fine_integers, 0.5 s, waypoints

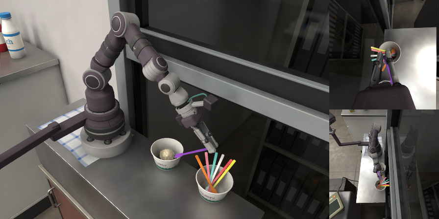R 365 62 168, 58 20 -79, 28 -96 -4, 6. Camera 588 -374 609, -54 62 -58, 75 66 1
36527,6160,16799,-28318,-3819,-9642,644

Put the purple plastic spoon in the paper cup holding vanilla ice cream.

31972,1552,16206,-28904,1838,-10095,30
